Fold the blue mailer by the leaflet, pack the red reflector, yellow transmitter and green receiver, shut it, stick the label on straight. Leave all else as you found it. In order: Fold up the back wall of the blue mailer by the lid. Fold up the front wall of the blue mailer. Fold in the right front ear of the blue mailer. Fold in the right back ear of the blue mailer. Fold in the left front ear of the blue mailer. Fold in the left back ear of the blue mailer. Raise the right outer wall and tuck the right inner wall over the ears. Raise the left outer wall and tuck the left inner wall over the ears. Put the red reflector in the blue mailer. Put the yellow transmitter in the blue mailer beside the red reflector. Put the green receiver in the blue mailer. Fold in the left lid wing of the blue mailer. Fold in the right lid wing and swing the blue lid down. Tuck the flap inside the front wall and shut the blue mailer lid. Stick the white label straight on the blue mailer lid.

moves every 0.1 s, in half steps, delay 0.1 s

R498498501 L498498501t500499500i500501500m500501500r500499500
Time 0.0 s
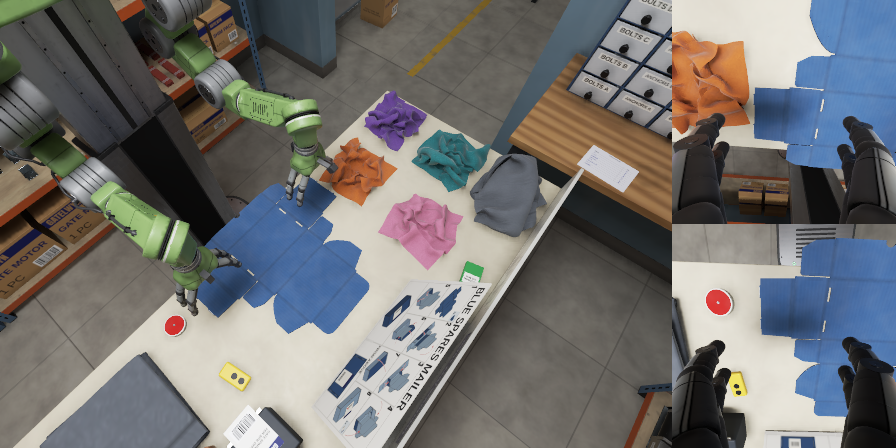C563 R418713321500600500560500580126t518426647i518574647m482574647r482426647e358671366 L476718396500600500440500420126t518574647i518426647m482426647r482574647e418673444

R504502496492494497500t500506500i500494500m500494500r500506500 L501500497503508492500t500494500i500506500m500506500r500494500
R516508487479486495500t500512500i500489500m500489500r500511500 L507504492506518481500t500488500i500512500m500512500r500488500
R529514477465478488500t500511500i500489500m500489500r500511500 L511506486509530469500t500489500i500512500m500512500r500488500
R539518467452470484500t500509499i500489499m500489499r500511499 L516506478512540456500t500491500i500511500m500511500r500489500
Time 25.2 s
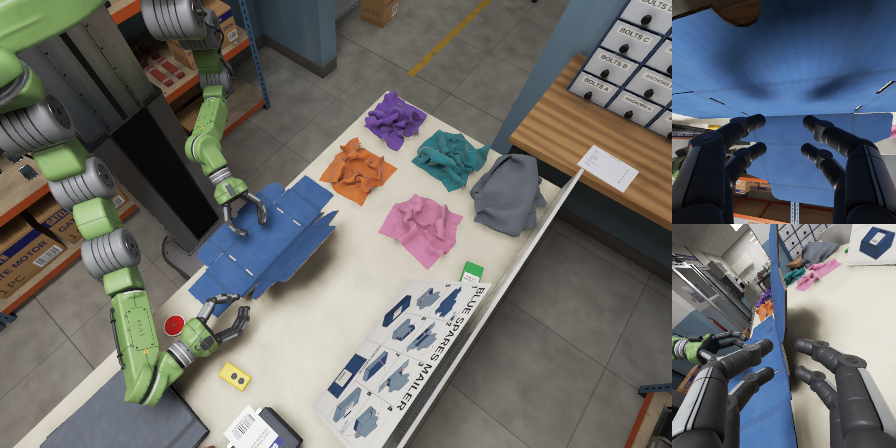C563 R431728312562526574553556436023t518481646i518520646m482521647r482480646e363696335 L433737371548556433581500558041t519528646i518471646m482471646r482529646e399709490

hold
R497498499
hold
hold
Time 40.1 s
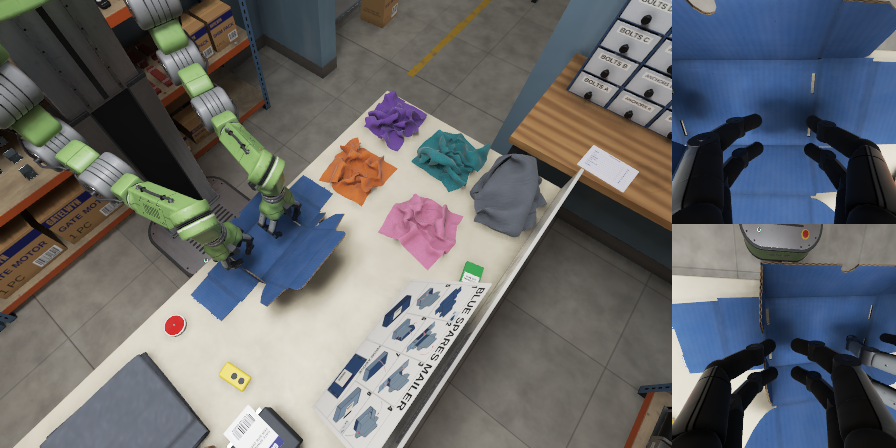C563 R429727348508599510560487579021t518481647i518518646m482518647r482482647e358682379 L454734376498600497562503578044t518530647i518469647m482470647r482531647e410687439

R541512542487500509500t500482500i500519500m500519500r500481500 L513474579459498534500t500488500i500512500m500512500r500488500
R530534529494500505500i500514500m500514500r500486500 L515490578453500539500t500488500i500512500m500512500r500488500
R515548517496500502500 L512494577451500540500t500494500i500505500m500506500r500493500
R504556507i500504500 L501498578451502540500t500496500i500505500m500506500r500495500
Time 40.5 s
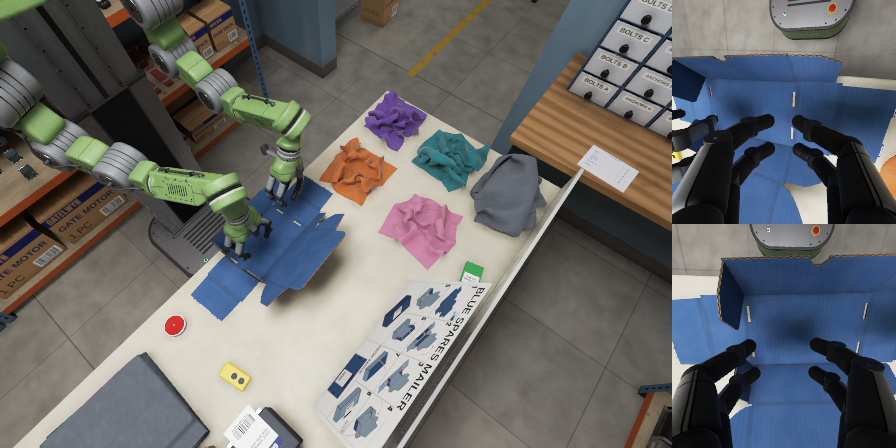C563 R437729356500600501561500580063t518460647i518539647m482539647r482461647e366680383 L456726391477592469556538573015t518514647i518483647m482484647r482517647e411688455

R499556503 L483502578452506538500t500497499i500504499m500504499r500496499
R496552500 L452512569463514532500t500493497i500511496m500511496r500490496
R496546500 L427520559474520524500t500499500i500501500m500502500r500499500
R494536501 L427522546483518515500t500502501i500500501m500499501r500500501
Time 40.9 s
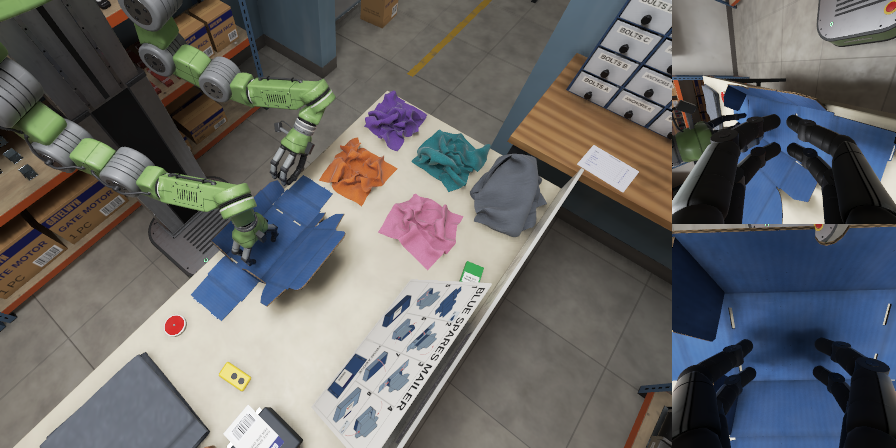C563 R438741357500600500561500580069t518458647i518543647m482543647r482458647e365686384 L452726407452567444544574551003t518509646i518490646m482491646r482510646e409690468

R494526501 L442518531490514512500r500503502
R491516496 L466510517496510506500
R488514490 L488504504
R486514485
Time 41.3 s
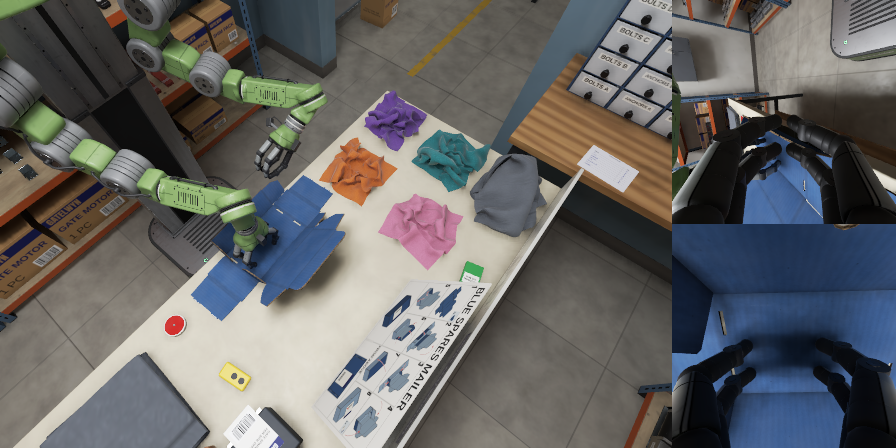C563 R437746357501600500560500580070t518458647i518544646m482543647r482458646e365688384 L440729415441557443542582540005t518510647i518490647m482490647r482510647e403689472

R481514480t500498499r500497500
R480514483i500496500r500495500
R480516488t500497500m500498500
R484522495t500499500i500494500r500493501 L497498499500500500500
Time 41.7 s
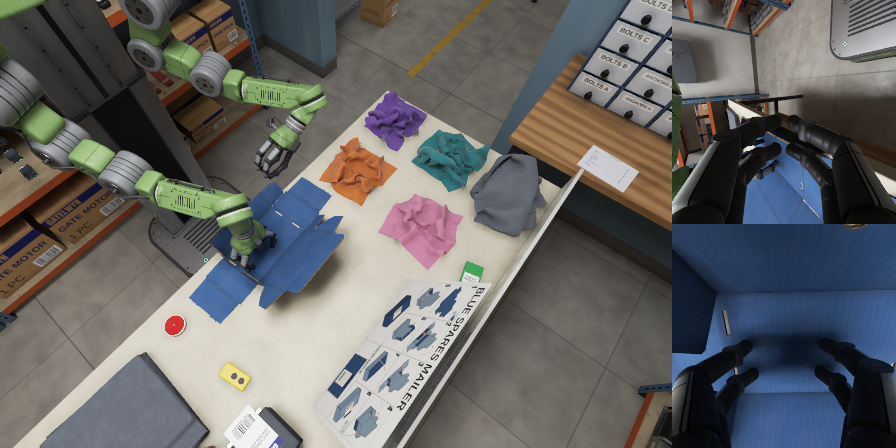C563 R435746354501600500560499580074t518457646i518547646m482545647r482461646e363689383 L440730415441557444542582540005t518510647i518490647m482490647r482511647e403689471

R485528501i500493500m500497500r500492501
Ri500492501m500497500r500491501
Ri500492501m500497500
Rt500501501i500491501r500491501
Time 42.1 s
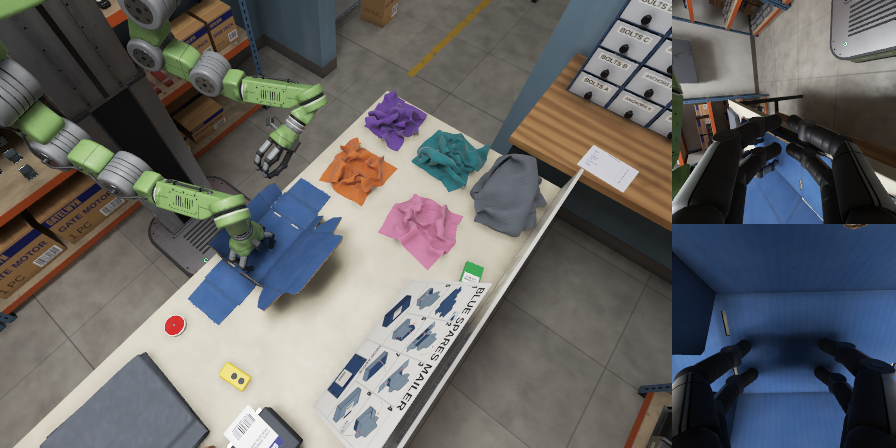C563 R435746353502600500560499580074t518456646i518546646m482544646r482460646e363689383 L440730415441557443541582539005t518510647i518490647m482490647r482511647e403689471

Rr500490501
Rt500502501i500491502m500497501r500490502
Ri500490502r500490502
Ri500489502 L496500497
Ri500489501r500490501 L497500495
hold
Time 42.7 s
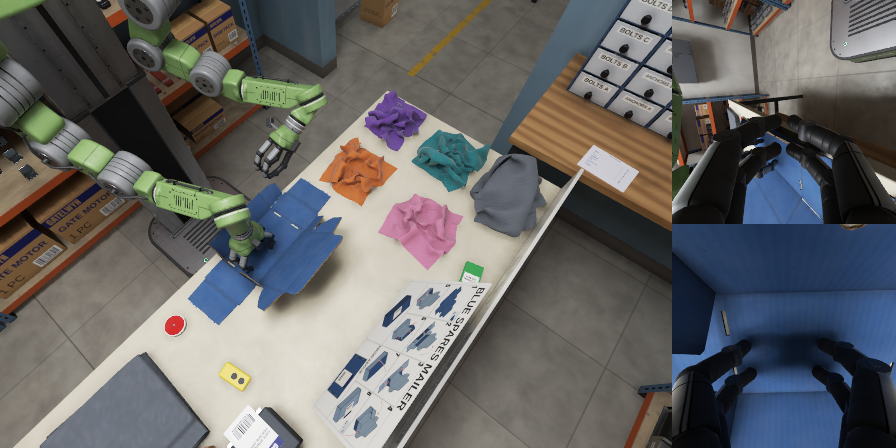C563 R435746354502600500561499580073t518456647i518545647m482541647r482458647e363689383 L440730415441557443541582539005t518510647i518490647m482490647r482511647e403689471

Rt501502500i500488500m500502499
Rt501503500r500489501
hold
Ri500487500m500501500 L496510500
Rt500502500 L496532504e499506503
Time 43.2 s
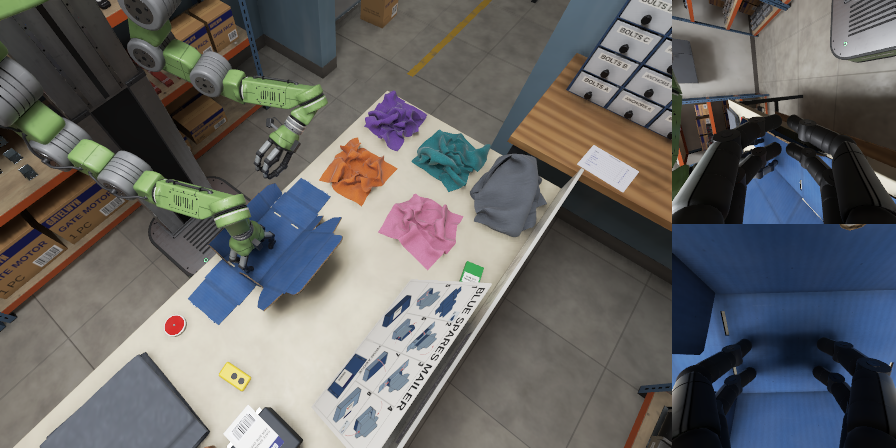C563 R435746354502600500561499580072t519457647i518545647m482542646r482458647e363689383 L440730414441557443541582539005t518510647i518490647m482490647r482511647e403689471

Ri500487500 L503548501e508512498
Ri500486500r500489501 L517554489
Rt499502500 L532544470500496500500
L545522446502492499500
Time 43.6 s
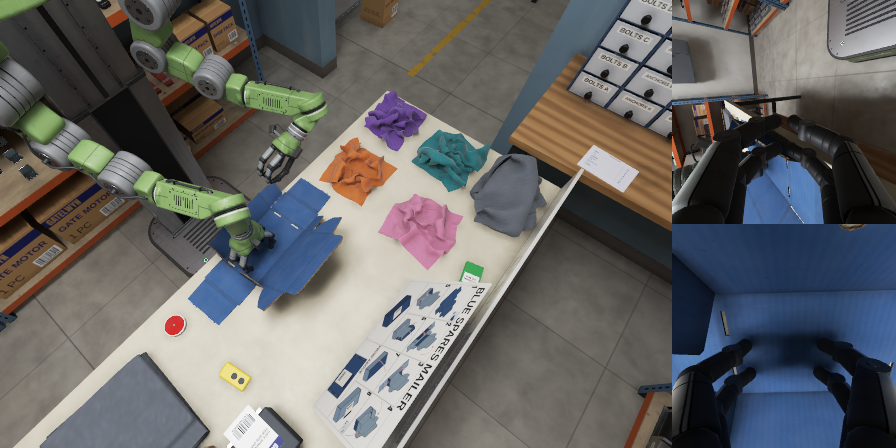C563 R435746354502600499561499580071t519457647i518544647m482543646r482458647e363690383 L441739414440557443541582539005t518510647i518490647m482490647r482511647e405692471

Rr500489500 L545506430504488496500
Rr500489500 L536500421507486492500
Ri500486499 L522498415513488487500
L509496411520496481500
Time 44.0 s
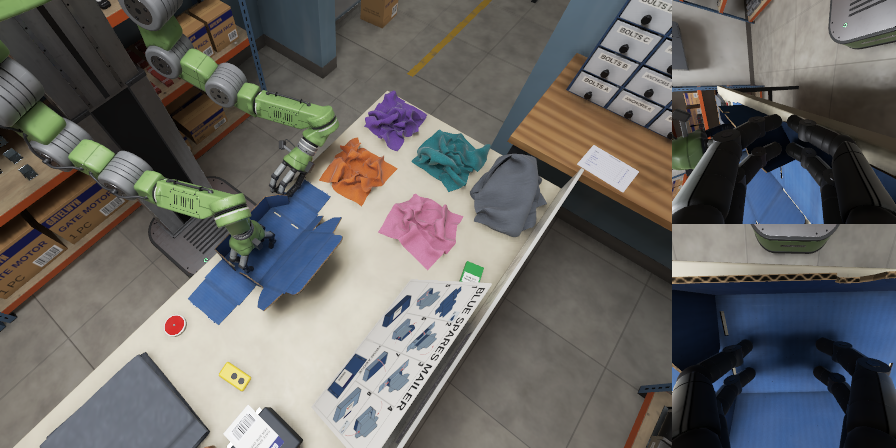C563 R435746354502600499561499580070t518458647i518544647m482543646r482457647e363690383 L451742401445559441540580544005t518510647i518490647m482490647r482511647e414695465

L485496418525508474500m500499500
Rt500500499i500491500 L457498432529522468500
Ri500493501 L442500455528526470500
Rt500499500i500495501 L440504479521522478500i500497501
